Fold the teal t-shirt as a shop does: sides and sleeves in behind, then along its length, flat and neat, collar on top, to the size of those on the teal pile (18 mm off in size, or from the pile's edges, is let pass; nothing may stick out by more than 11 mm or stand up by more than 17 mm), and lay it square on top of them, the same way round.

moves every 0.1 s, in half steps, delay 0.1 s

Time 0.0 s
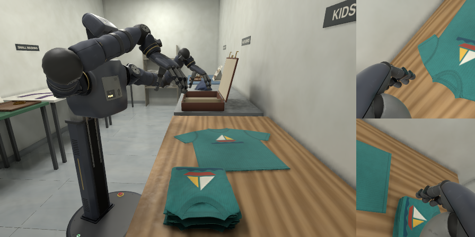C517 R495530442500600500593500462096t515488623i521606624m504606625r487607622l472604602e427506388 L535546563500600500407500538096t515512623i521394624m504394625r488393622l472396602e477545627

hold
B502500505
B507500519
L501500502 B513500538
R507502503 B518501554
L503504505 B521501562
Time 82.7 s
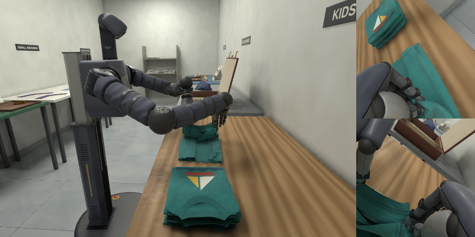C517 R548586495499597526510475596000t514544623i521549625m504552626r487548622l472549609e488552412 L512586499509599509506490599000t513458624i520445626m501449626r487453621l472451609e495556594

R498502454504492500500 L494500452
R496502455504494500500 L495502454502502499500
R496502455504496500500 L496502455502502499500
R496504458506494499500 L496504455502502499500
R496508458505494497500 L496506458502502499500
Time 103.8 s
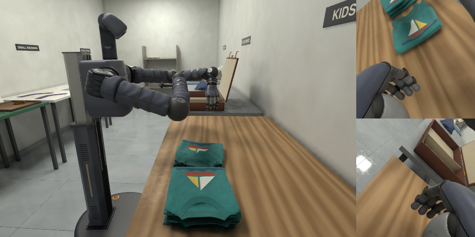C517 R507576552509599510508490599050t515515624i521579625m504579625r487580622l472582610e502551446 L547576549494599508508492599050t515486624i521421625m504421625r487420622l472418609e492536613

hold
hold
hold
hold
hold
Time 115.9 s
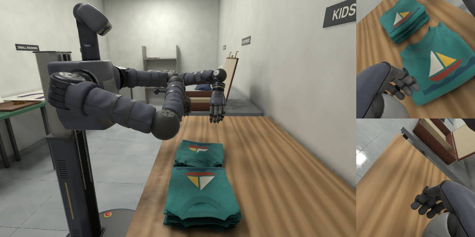C517 R506575504510599510515489598050t515515624i521579625m504579625r487580622l472582610e496551400 L546575496495599509515492598050t515486624i521421625m504421625r487420622l472418609e495536564

B529501553
B527501549
B519501536
B509500517
R494496494 L493494492
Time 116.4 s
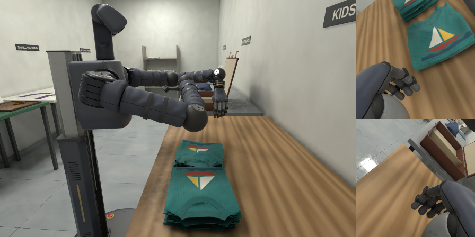C517 R512576522508599511499490599050t515515624i521579625m504579625r487580622l472582610e517551416 L553576520493599508499492600050t515486624i521421625m504421625r487420622l472418609e491536578

hold
hold
hold
hold
hold
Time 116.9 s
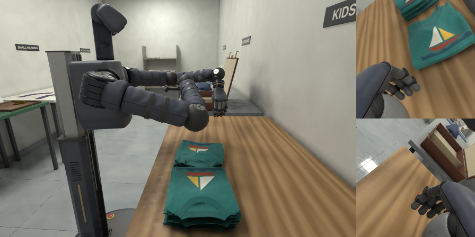C517 R512575521508599511499489599050t515515624i521579625m504579625r487580622l472582610e516551415 L552576519493599508499492600050t515486624i521421625m504421625r487420622l472418609e491536577

hold
hold
hold
R499502482t500505500i500496500m500496500r500496500l501497500 L499502487t500495500i500504500m500504500r500504500l500504500
R495502461502502499500t500506500i500495500m500495500r500495500 L497502472500502500500t500494500i500505500m500505500r500505500l500505500
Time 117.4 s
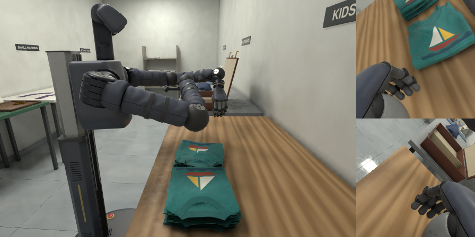C517 R512575521508599511499489599050t515515624i521579625m504579625r487580622l472582610e516551415 L552576519493599508499492600050t515486624i521421625m504421625r487420622l472418609e491536577

R495504445i500495500m500495500r500495500l500497500 L495502456t500494500i500505500m500505500r500506500l500505500
R492504437503502501500t500504500m500499500r500496500l500496500 L493504450500502500500i500502500m500501500l500503500
R491506431503502501500t501515497i499492498m500496499 L493506446498502501500t501486497i500507498m500503499
R489506425503504501500t500503500i500497500m500499500 L494506443497504499500t500496499i500503500m500501500
R490506417503504501500t501510498i500493499m500495499 L492506437t501488497i500507499m500505499
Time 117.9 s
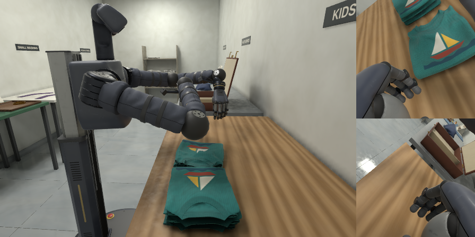C517 R510577505509599513501487599029t516528623i521570625m504572625r487573622l473576610e513554396 L551577506493599508501492600030t516473623i521430624m504427625r488427622l472425609e495537571

R489506413504504500500t499492502i500503501m500500501 L490506434500504500500t499507502i500497501m500500501e519498470
R490506410 L492506432498504501500
R490506410503502501500t499492501 L492504432497504499500t499509502
R489508413503504501500m500501500 L492506432
R490508415503504501500 L491506435500504500500
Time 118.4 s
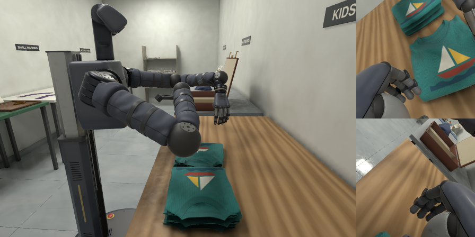C517 R507578481510598516505483598036t515521624i521572625m504572626r487573622l473575610e501555370 L549578489493600507505494600036t515478625i521428625m504427626r488427622l472425609e500538562

R490506417503502501500 L492506437
R490506422503502501500 L491506440498502501500
R491506428503504501500 L493506446497502499500
R493504434 L494504452497504499500e510496470
R493504446502502499500 L496502458
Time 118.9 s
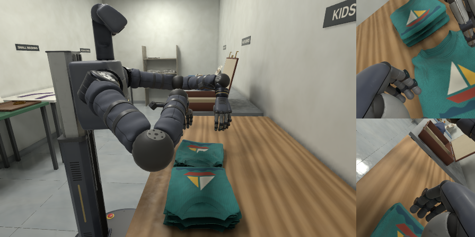C517 R505580460510598519508480598037t515521624i521572625m504572626r487573622l473575610e482548349 L547580473493600506508494600037t515479625i521428625m504427626r488427622l472425609e504539552

R495504456 L495502465
R497502476 L497502480
R500500493
L501500502
hold
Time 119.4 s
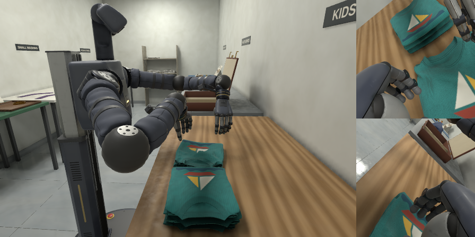C517 R504580453511597520508479597037t515521624i521572625m504572626r487573622l473575610e476545344 L546581467493600506509495599037t515479625i521428625m504427626r488427622l472425609e505539548

R499500498 L499500498
R499504494498502501500 L498500489500502500500
R498506489497502502500 L498504478
R497508488495500503500 L497506469497502499500
R498510485495500503500 L496508463497502499500
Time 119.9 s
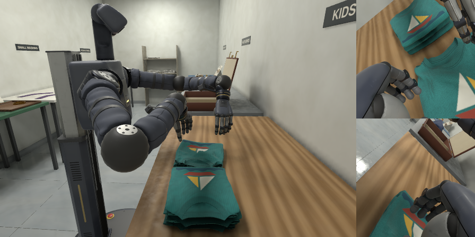C517 R504581452510598518509481598037t515521624i521572625m504572626r487573622l473575610e475544343 L546581464493600506509495599037t515479625i521428625m504427626r488427622l472425609e506539546

R497512483495500503500 L494510459497504499500
R497514480494500501500 L495512456496504498500
R497516480492502502500 L493514453495504499500
R497518480493502504500 L493516453
R496518481493502504500 L494520455497504499500
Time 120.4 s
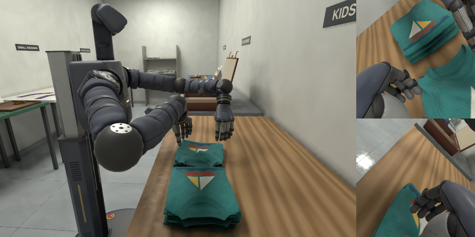C517 R503585446507599512510487599037t515521624i521572625m504572626r487573622l473575610e472543342 L544584452494600502513499599037t515479625i521428625m504427626r488427622l472425609e507542536

R496518481494500501500 L494520452497504499500
R497520483494500501500 L493520453497504499500e500506462
R497522483496502500500 L493522458e503494466
R496522486496502500500 L494522464500502500500e502490468
R495520489496502500500 L496522467500504500500e501494467
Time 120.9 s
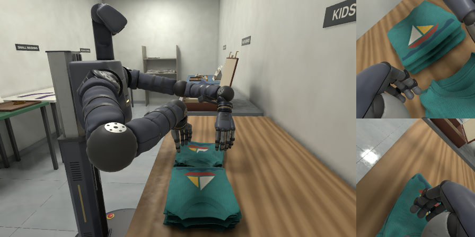C517 R502591441506600507512492599037t515521624i521572625m504572626r487573622l473575610e469542340 L543590440494600501516500599037t515479625i521428625m504427626r488427622l472425609e507543526

R497518490 L496520470
R498514492497500499500 L495518477
R500508496497500499500 L497510488499500498500
hold
hold
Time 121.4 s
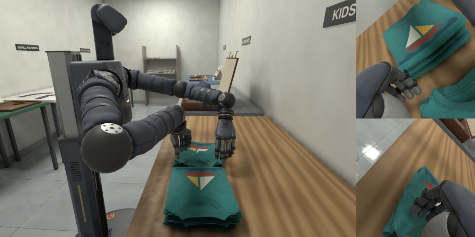C517 R501594439506600505512495599037t515521624i521572625m504572626r487573622l473575610e468542340 L542594434495600501517500598037t515479625i521428625m504427626r488427622l472425609e507544521

hold
R500504500 L498504501
R500510500 L498510501
R500516500 L498516501
R498518501501500502500 L498518501
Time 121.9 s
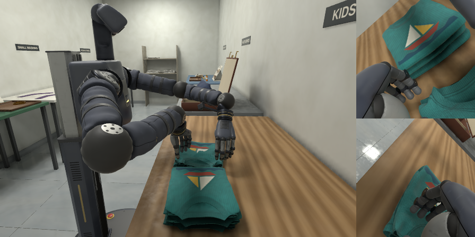C517 R501596439506600504512495599037t515521624i521572625m504572626r487573622l473575610e468543340 L542596434495600501517500598037t515479625i521428625m504427626r488427622l472425609e507545521

R498520501 L498522501
R501522502 L498522501501500497500
R501522502 L498520501
R500520500498500501500 L498518501
R500516500 L498518501
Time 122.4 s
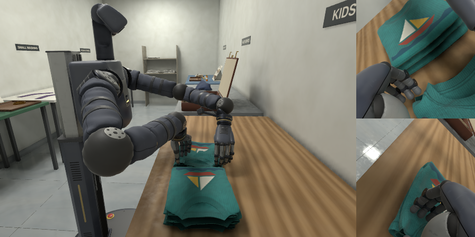C517 R502601439505600505512494599037t515521624i521572625m504572626r487573622l473575610e468545340 L541601434496600501517500598037t515479625i521428625m504427626r488427622l472425609e506547522

R500512500501500502500e503498501 L498514501
hold
R500502500 L500502500499500498500
hold
hold
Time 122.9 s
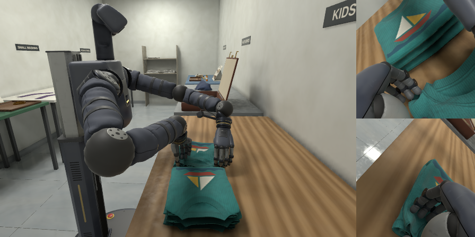C517 R501604439504600505513494599037t515521624i521572625m504572626r487573622l473575610e468545340 L541604434497600500517500598037t515479625i521428625m504427626r488427622l472425609e506549522

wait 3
Rt500504500i500495500m500495500r500495500l500498500 Lt500494500i500504500m500505500r500505500l500504500
Rt500505500r500494500l500497500 Lt500493500i500505500r500506500l500505500
Ri500494500m500494500r500494500l500496500 Lt500493500i500505500m500506500r500506500l500505500
Rt500504500i500494500m500494500r500494500l500496500 Lt500494500i500505500m500506500r500506500l500505500
Rt500504500i500494500m500494500r500494500l500496500 Lt500495500i500505500m500506500r500506500l500505500
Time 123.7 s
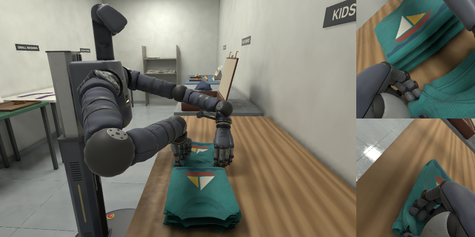C517 R501604439504600505513494599026t515526624i521567626m504567626r487567622l472572610e468545340 L541604434497600500517500598025t515472625i521433625m504433626r488433622l472430609e506549522

Ri500494500m500494500r500494500l500495500 Lt500495500i500505500m500506500r500506500l500505500
Rt500504500i500494500m500494500r500494500l500495500 Lt500494500i500505500m500506500r500506500l501506500
Rt500504500i500494500m500494500r500494500l500494500 Lt500494500i500506500m500506500r500506500l501506500
Rt500504500i500493499m500494499r500494499l500494500 Lt500494500i500506500m500506500r500506500l500505500
Rt500504500i500493499m500494499r500494499l500494500 Lt500494499i500506499m500506499r500506499l500505500
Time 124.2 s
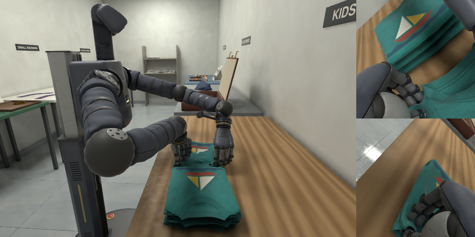C517 R501604439504600505513494599010t515532624i521556626m504556625r487556622l472563610e468545340 L541604434497600500517500598006t515464625i521442626m504443626r487444622l473440609e506549522

Rt500505500i500494500m500495500r500494500l500494500 Lt500493499i500506499m500507499r500506499l500505500
Rt500505500i500495500m500495500r500495500l500494499 Lt500493499i500505500m500506499r500506500l500505500
Rt500505500i500494499m500495500r500495500l500494499 Li500505500m500506499r500505500l500506500
Rt500506500m500495500r500496500l500494500 Lt500497499i500507499m500507499r500504500l500506500
Rt500508499 Li500508498l500505500
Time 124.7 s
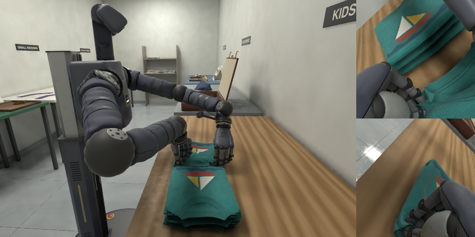C517 R501604439504600505513494599001t515535625i521551626m504550626r487549622l472554609e468545340 L541604434497600500517500598000t515462626i521446627m504448626r487452622l472447610e506549522

Rt500505499i500497499m500498499l501496500 Lt501481494i499510496m501505497
Rt502519494i499489496m501494497 Lt503466486i498516493m501508495
Rt503532486i498481492m501490495 Lt505455477i497521490m501511493
Rt505541478i496476488m502487493l500499500 Lt505458477
Lt505460478i494520490m502512493
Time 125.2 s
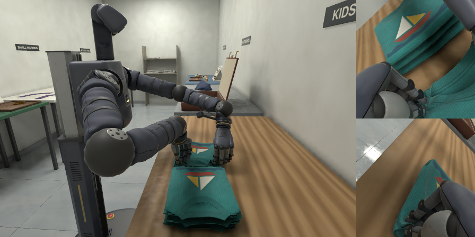C517 R501604439504600505513494599000t515536625i521551626m503547626r487547622l473549609e468545340 L541604434497600500517500598000t515459625i524449626m502449626r487453622l472451609e506549522

Rm503490494 Lt506460478i496522489
hold
hold
Rt504541478 Lm503513493
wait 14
R499494503 L499494503
R500490504497498499500 L500488504
R502486508 L501484506498500501500
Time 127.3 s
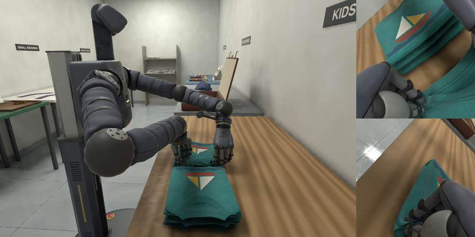C517 R501603440504600505512495599000t516537625i522551626m503546625r487547622l472549609e469545341 L541603434497600500517500598000t514458625i522448626m502449626r487453622l472451609e506548522

R503482510498498501500 L501484509
R503480510498498501500 L502482511498500501500
R501480509497498499500 L501480509497500499500
R501480509497498499500 L500480507
R502480511498498501500 L500482507498500501500
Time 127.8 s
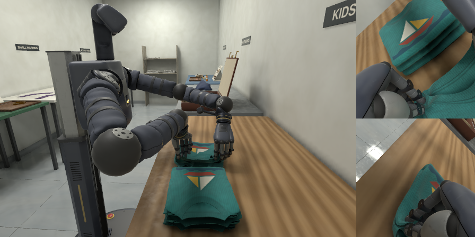C517 R502599441504600503511497599000t516537625i522551626m503546625r487547622l472549609e472546342 L541599436496600499517502598000t514458625i522448626m502449626r487453622l472451609e506547525

R501484509498498501500 L501484506497500502500
R501488506 L501488506
L500492504
hold
hold
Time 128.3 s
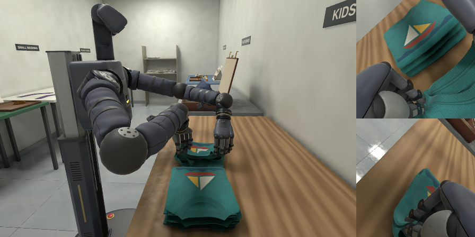C517 R502595443504600502509498600000t516537625i522551626m503546625r487547622l472549609e474546343 L542595438496600497517504598000t514458625i522448626m502449626r487453622l472451609e507546527

R500500500
hold
R499504498t504537481i496479490m502493495r500502500l499502500
R497514495t501517493i499498499m500508500r500508500l498509501 L500500500
R497522490502502499500t499489499i500516500m500523500r499526502l498521502
R497522490t498477500i500522500m499531502r500525501l501527500
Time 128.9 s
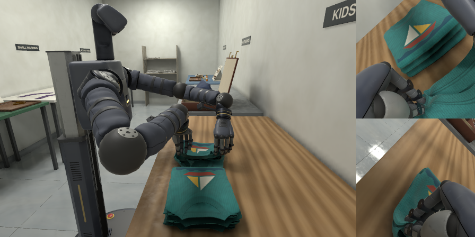C517 R502597443504600502509498600000t517538625i523552626m505548625r487550622l471552609e474546343 L542595438496600497517504598000t514458625i522448626m502449626r487453622l472451609e507546527

R499520491502502499500t499473500i498522499m500523500r501516499
R499518491503502501500t500485500r501508498
R498516492503502501500t500496500i499505499m500502499r500505499l501504499
R496512493503502501500r500504500
R499506494502504499500
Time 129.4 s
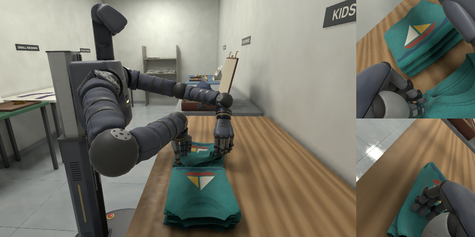C517 R501602440504600504511495599047t515516624i521577625m504578625r487577622l473579609e469546341 L542595438496600497517504598000t514458625i522448626m502449626r487453622l472451609e507546527

R500502496
R501500497500500500500
R500500496
hold
R498498497
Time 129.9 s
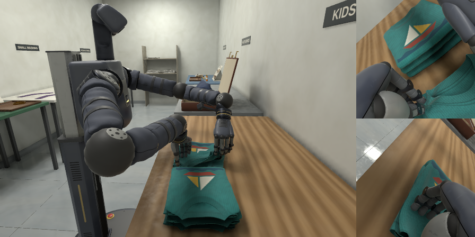C517 R502603439504600505513495599047t515516625i521577625m504578625r488578622l473580609e468545340 L542595438496600497517504598000t514458625i522448626m502449626r487453622l472451609e507546527

R500498496
hold
hold
R499500498
hold
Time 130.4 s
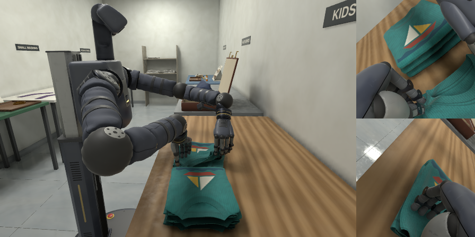C517 R501603438504600505512495599047t515516625i521577625m504578625r488578622l473580609e467544340 L542595438496600497517504598000t514458625i522448626m502449626r487453622l472451609e507546527

R500498500
R500496500
R500494500
R500494500
hold
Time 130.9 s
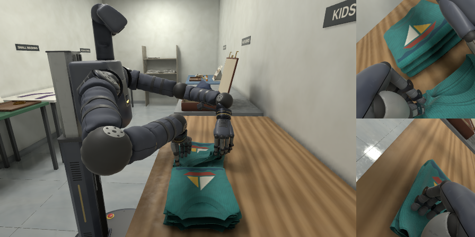C517 R501602438504600505513495599047t515516625i521577625m504578625r488578622l473580609e467544340 L542595438496600497517504598000t514458625i522448626m502449626r487453622l472451609e507546527

hold
hold
R499500503497500499500
R499500503494500501500
R500502504491500501500
R500502504489500502500
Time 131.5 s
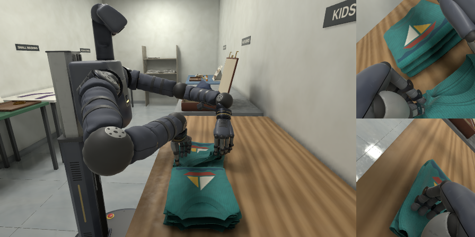C517 R501602438503600502513498599047t515516625i521577625m504578625r488578622l473580609e469545341 L542595438496600497517504598000t514458625i522448626m502449626r487453622l472451609e507546527

R499502505489500502500
R500502504491500501500
hold
hold
hold
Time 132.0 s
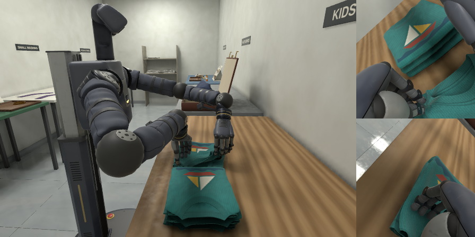C517 R502602439503600495513505599047t515516625i521577625m504578625r488578622l473580609e473547343 L542595438496600497517504598000t514458625i522448626m502449626r487453622l472451609e507546527

Rt500506500i500495500m500495500r500495500l500495500
hold
Rt500506500i500495500m500495500r500495500l500495500
Rt500505500i500495500m500495500r500495500l500495500
Rt500505500i500495500m500495500r500495500l500495500
Rt500505500i500495500m500495500r500495500l500495500
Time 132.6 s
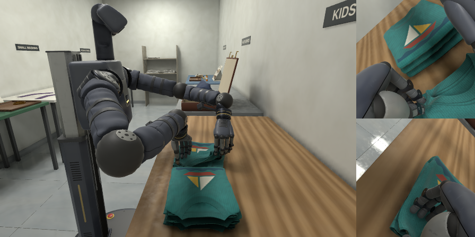C517 R502602439503600495513505599032t515523625i521570625m504570626r488570622l473572609e472547343 L542595438496600497517504598000t514458625i522448626m502449626r487453622l472451609e507546527

Rt500505500i500495500m500495500r500495500l500495500
Rt500505500i500495500m500495500r500495500l500495500
Rt500505500i500495500m500494500r500495500l500495500
Rt500505500i500495500m500494500r500495500l500495500
Rt500505500i500495500m500494500r500495500l500495500
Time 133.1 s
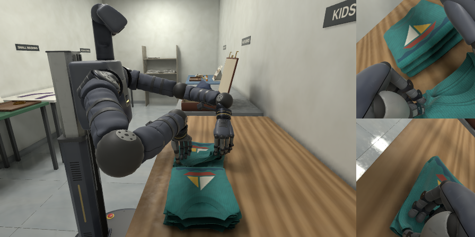C517 R502602439503600495513505599016t515531625i521562625m504562626r488563622l472564609e472547343 L542595438496600497517504598000t514458625i522448626m502449626r487453622l472451609e507546527

Rt500506500i500495500m500494500r500494500l500495500
Rt500506500i500495500m500494500r500494500l500495500
Rt500506500i500495500m500494500r500494500l500495500
Rt500506500i500494500m500494500r500494500l500495500
Rt500507500i500494500m500494500r500494500l500495500
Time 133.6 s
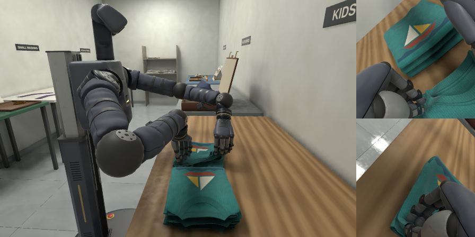C517 R502602439503600495513505599000t515539625i521555626m504553626r487554622l472556609e472547343 L542595438496600497517504598000t514458625i522448626m502449626r487453622l472451609e507546527

Rt500507499i500493499m500494499r500494500l500495500
Rt500510497i499493498m500496498l501495500
Rt502525490i498485494m501492495
Rt504539481i497478490m501488493
Rt505543477i498476489m501487493l500499500
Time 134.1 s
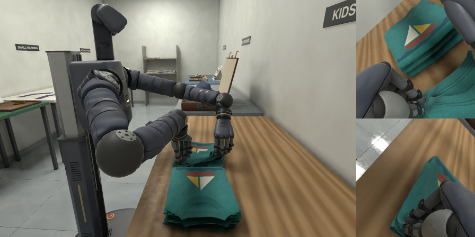C517 R502602439503600495513505599000t516539626i521552626m504549626r487547622l473549609e472547343 L542595438496600497517504598000t514458625i522448626m502449626r487453622l472451609e507546527

hold
hold
hold
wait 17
R499494503
R500490504
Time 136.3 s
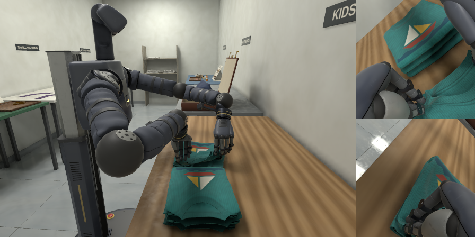C517 R501602439503600495513505599000t516540626i521553626m505549626r487547622l472549609e472547343 L542595438496600497517504598000t514458625i522448626m502449626r487453622l472451609e507546527

R501488509502498499500
R502486511
R502482511503498501500
R502482508503496501500
R502484508
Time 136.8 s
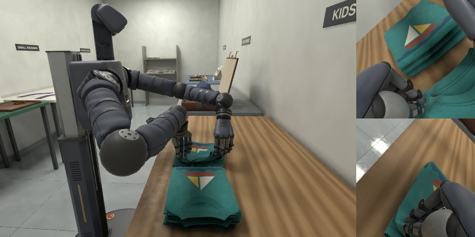C517 R502598441503600497511503599000t516540626i521553626m505549626r487547622l472549609e474547344 L542595438496600497517504598000t514458625i522448626m502449626r487453622l472451609e507546527

R502484511502498499500
R501486509
R501490506
R500494504
hold
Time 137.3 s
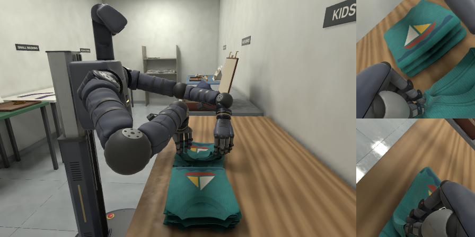C517 R502595443503600498509502600000t516540626i521553626m505549626r487547622l472549609e476547345 L542595438496600497517504598000t514458625i522448626m502449626r487453622l472451609e507546527

hold
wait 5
R501494506 L501494506
R503486512 L501486513
R504482519 L503480520498500501500e503486520
R502482522 L503480520497498502500
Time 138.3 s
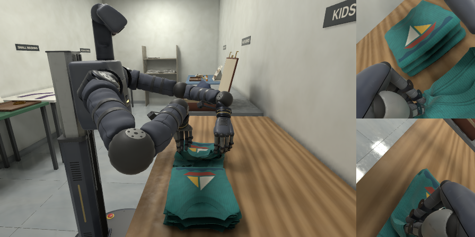C517 R503593445504600497509502600000t516540626i521553626m505549626r487547622l472549609e478547346 L542593439496600497517504598000t514458625i522448626m502449626r487453622l472451609e507546528

R502480522500502500500 L504480521
R503478524 L505480523498498501500
R504478526498502501500 L504478526
R503480528 L505478527498498501500
R504480530500502500500 L504478530497498502500
